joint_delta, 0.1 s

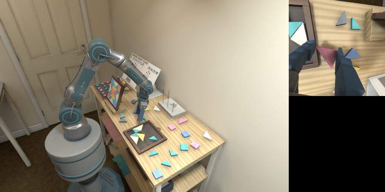R joints 37 27 115 14 52 -5, 399 -220 65, -7 29 -95, 68 72 17, 59. Torso joints 142. Base. Camera -342 -813 840, 68 49 -55, 58 -82 -1

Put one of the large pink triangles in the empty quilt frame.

R590500505508490534494 B500500500
